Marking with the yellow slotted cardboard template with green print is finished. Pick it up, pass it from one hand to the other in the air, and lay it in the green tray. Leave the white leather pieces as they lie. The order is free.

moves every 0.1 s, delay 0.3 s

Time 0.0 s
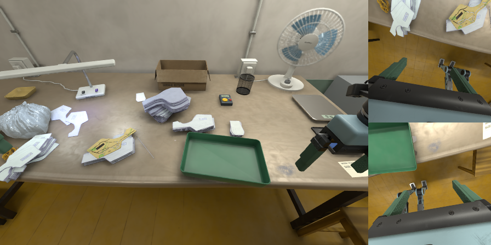C543 R578574291501600500600499495110e628501236 L393564300501600500600499495110e357519232

hold
L504504505499495499500
L511510512498488499500
L515514517498483499500
L516515519498482498500
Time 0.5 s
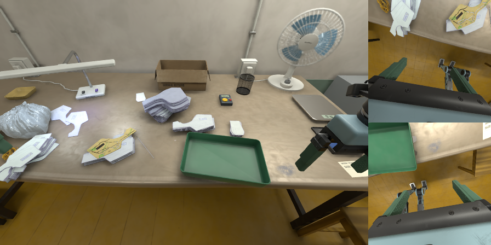C543 R578574291501600500600499495110e628501236 L393565301501600500600499496110e357519232

L515515518498482497500
L515515518498481497500
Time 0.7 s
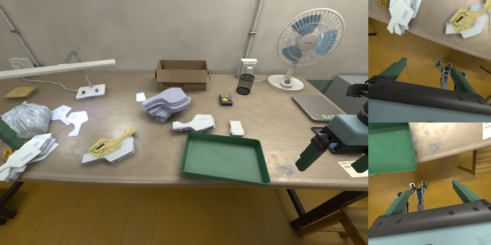C543 R578574291501600500600499495110e628501236 L396567304502600498600499507110e359515235

L515515518498481498500
L515516519498482498500
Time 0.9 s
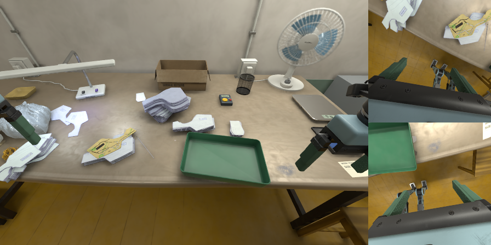C543 R578574291501600500600499495110e628501236 L399571308503600497598497521110e362511239

L515516519498482498500
L515516518498482498500
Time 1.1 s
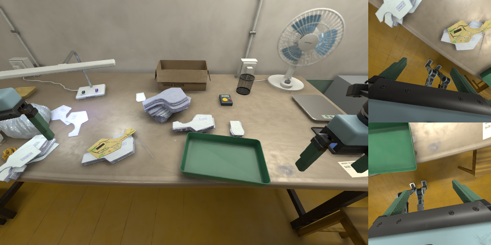C543 R578574291501600500600499495110e628501236 L403574311506600496594496535110e365508244

L515516518498482497500
L514517518498482497500
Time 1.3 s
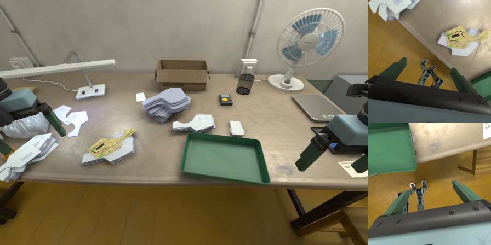C543 R578574291501600500600499495110e628501236 L406578316508600495588496547110e368506249

L513518518498482498500
L513518518498482498500
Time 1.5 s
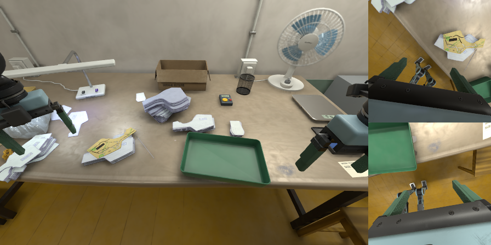C543 R578574291501600500600499495110e628501236 L409581319510599494581495559110e371505254

L513518518498482498500
L512519518498482498500
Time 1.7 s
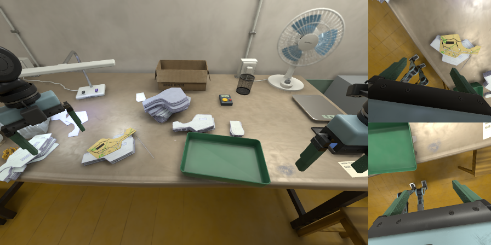C543 R578574291501600500600499495110e628501236 L412585323513599494571495570110e374506259

L511519517498482498500e508513518
L511520517498482497500e505517516
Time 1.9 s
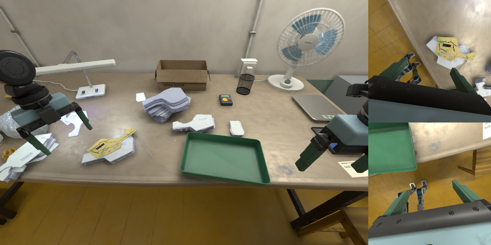C543 R578574291501600500600499495110e628501236 L415589327515599493561496579110e377506264

L509522517498482497500e505517515
L507523516498482498500e503519513
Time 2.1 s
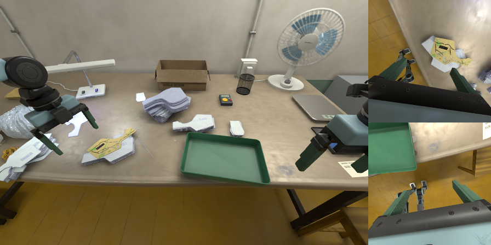C543 R578574291501600500600499495110e628501236 L418593331517598494550497587110e380508268

L505523514498483498500e502519511
L502524512498486498500e504517511
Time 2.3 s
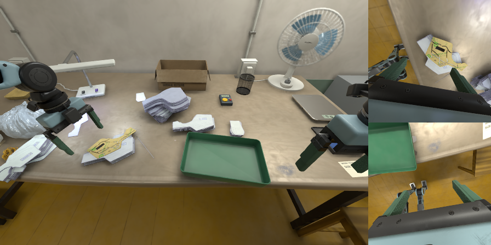C543 R578574291501600500600499495110e628501236 L420597335520598495537497593110e381511272

L500518508499491499500
L500508503
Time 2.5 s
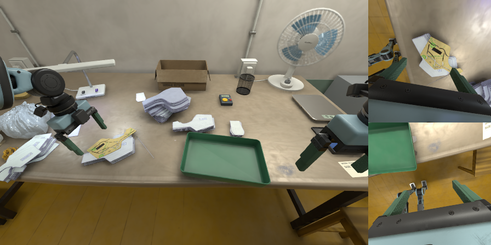C543 R578574291501600500600499495110e628501236 L422603338522597496524499597110e383515275

hold
hold
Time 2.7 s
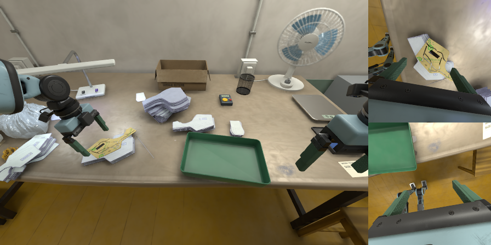C543 R578574291501600500600499495110e628501236 L422608340524597496515500599110e384519277

L500501500500500500496
L501508501e499507502
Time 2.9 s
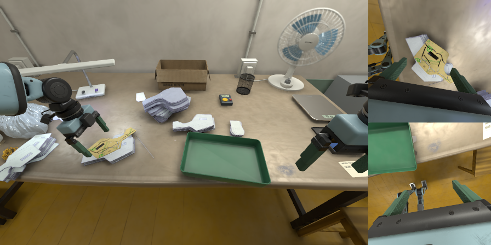C543 R578574291501600500600499495110e628501236 L422609341524597497513500599110e384520278

L503515500e497515503
L503516500500501500500
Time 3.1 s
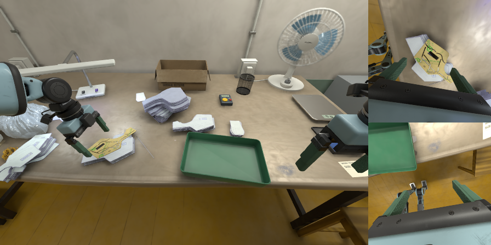C543 R578574291501600500600499495110e628501236 L422609341524597497513500599110e384520278

L503514500
L503511500
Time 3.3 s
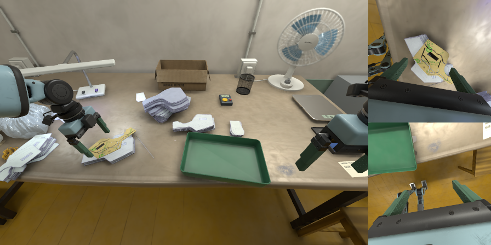C543 R578574291501600500600499495110e628501236 L422611341524597497513500599106e384521279

L502509499
L501505500
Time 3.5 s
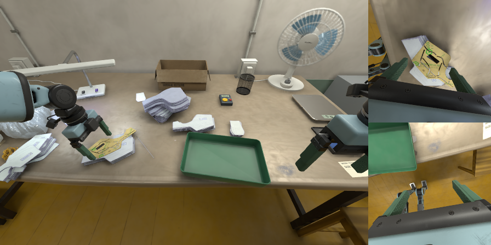C543 R578574291501600500600499495110e628501236 L423614341524597496514500599106e384525279

hold
hold
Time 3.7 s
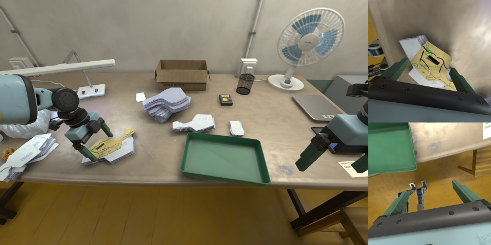C543 R578574291501600500600499495110e628501236 L424617341524597496514500599106e384526280

hold
L500500500500500500497
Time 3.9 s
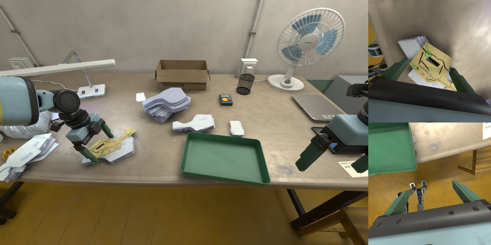C543 R578574291501600500600499495110e628501236 L424618341524597496514500599106e384526281

hold
L500500500500500500497
hold
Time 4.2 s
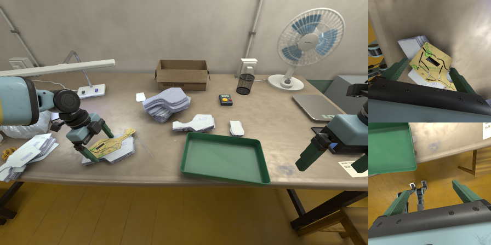C543 R578574291501600500600499495110e628501236 L424617341524597496514500599106e384526281

L500500500500500500497
hold
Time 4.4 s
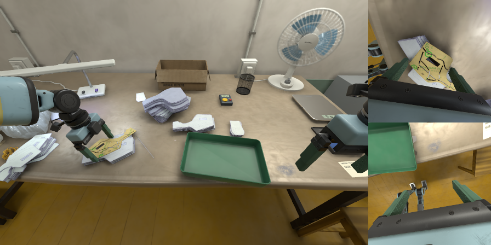C543 R578574291501600500600499495110e628501236 L424618341524597496514500599100e384526281

L500500500500500500497
hold
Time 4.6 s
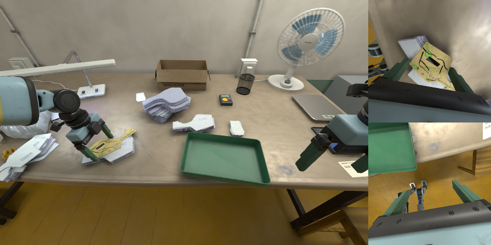C543 R578574291501600500600499495110e628501236 L424617341524597496514500599097e384526281

hold
hold
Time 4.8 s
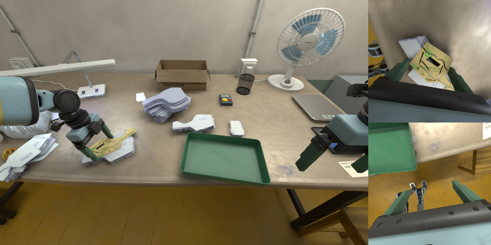C543 R578574291501600500600499495110e628501236 L424617341524597496514500599097e384526281

R488500505499506504460 L500493500
R476501509497512507500 L501485499
R471501512496515509500 L505478497502503500500
R471500512497516509500 L510476495503506501500
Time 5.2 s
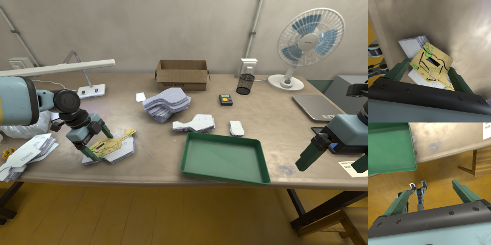C543 R578574291501600500600499495110e628501236 L424617341524597496514500599097e384526281

R471500511497516509500 L518476493505509501500
R471500512497515510500 L525478492506512500500
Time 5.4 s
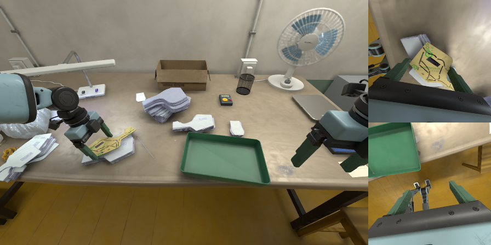C543 R573574293495600498599504486089e626500239 L424614341524597496514500599097e384525280

R471501512497515510500 L530481491506513500500
R471500512497515509500 L532484491507513500500
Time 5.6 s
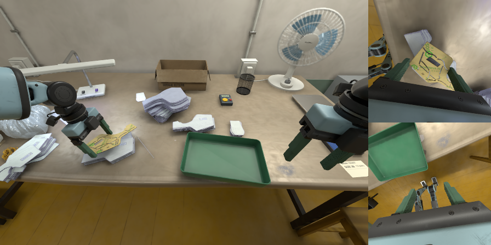C543 R567574296488599496596510474070e623498243 L426609339523597498518498598097e383521278

R471500512497515509500 L534487490507513500500e505491500
R471500513497515509500 L534489490506512500500e504497502
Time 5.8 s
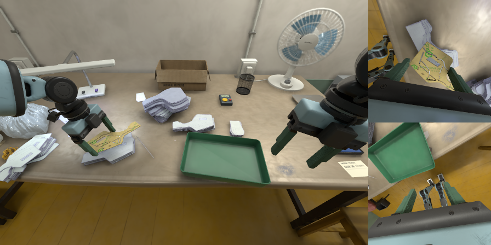C543 R561574299481598496592516463070e621498246 L431604338523597500527493596097e384518277

R471501513497516510500 L534491491506512500500e504501504
R471501513497516510500e497510514 L535492491507513500500e504504505
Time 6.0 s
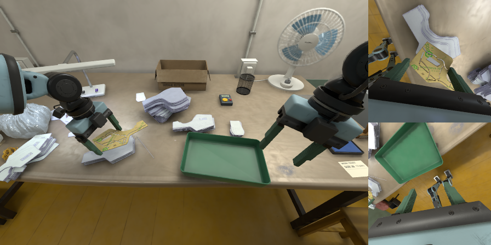C543 R554574301474596496585521452070e619498250 L438600336523597503536488593097e385515277

R471501512497515509500e497511515 L536493490507513500500e507504506
R472501513497515509500e495510514 L535494490507513500500e508505508
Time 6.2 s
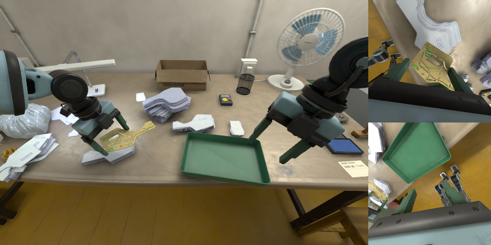C543 R548575304467595498578525443070e616498253 L446598333524597506545484588097e386514277

R472501513497515509500e495510514 L535494490507513500500e509505509
R472502513497515510500e496512514 L535495490506513500500e511507511
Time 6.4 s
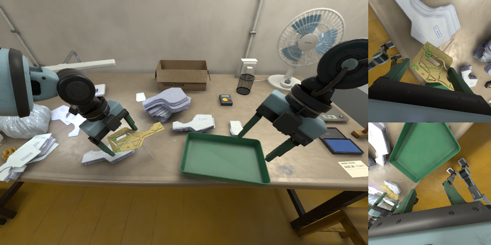C543 R542575307460592500568529433070e615499256 L453596331524597509553480582097e387515278

R472502513497515510500e494511514 L534495491506512500500e512507511
R472503513497515509500e493510514 L530497492506510500500e511509510
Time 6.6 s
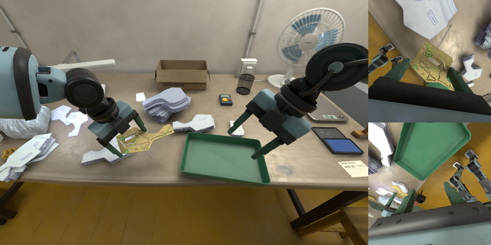C543 R535575310455589503558532425070e614501259 L461595329525596511561475576097e389515280

R472504513497515509500e492511514 L526497493505509500500e511506509
R472505513497515509500e492512514 L522497494504508500500e510506509
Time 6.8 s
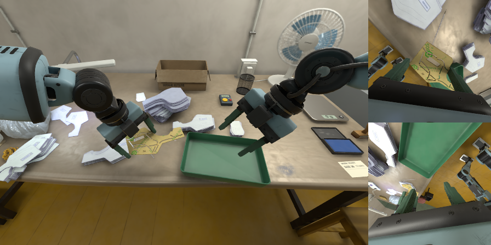C543 R529576313449586506547534418070e613504262 L469594326526596513568472568097e391517282

R475508511497513508500e491511514 L513498496502505500500
R479510509498510506500e490509513
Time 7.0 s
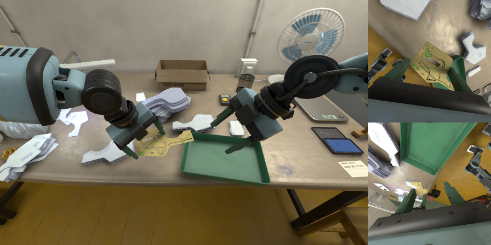C543 R523576316444582510535535413070e611506265 L475593324527595516573469561097e394518285

R488508504499505503500 L500501500
R496503501
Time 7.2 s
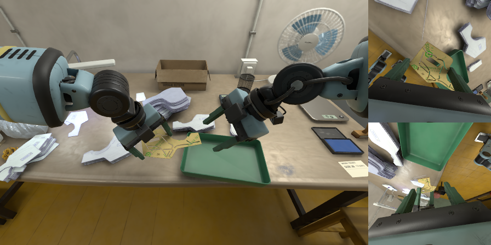C543 R517577319441579515522534409070e609508269 L480592323528595517577468555097e396519286

hold
hold
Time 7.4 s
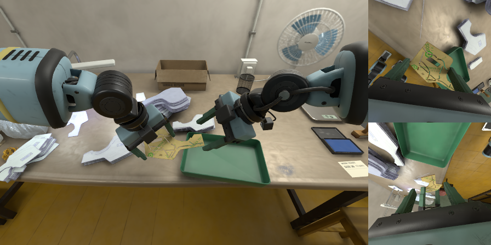C543 R512580321438576519514534407070e607511272 L481592323528594517577467554097e396520287

R499508502500500500479e501507503
R498515504e501516507
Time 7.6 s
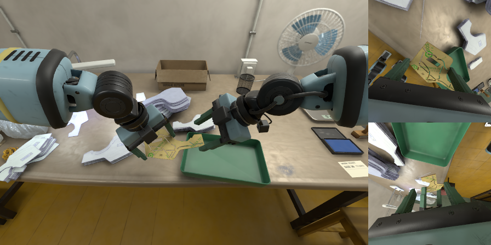C543 R511580322438576519512534407070e607511272 L482592323528594517577467554097e397520287

R496516505e500520509
R495514504e499518508
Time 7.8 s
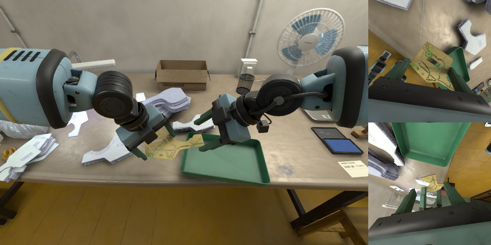C543 R511581322438576519512534407070e606511273 L482592323528594517577467554097e397520287

R494511503500500501500e499513506
R494508502e497508505
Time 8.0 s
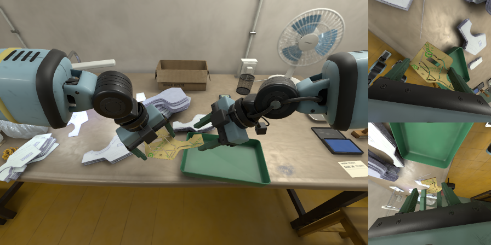C543 R511584322438576519512534407052e607514274 L482592323528594517577467554097e397520287

Re498505503
L500500500
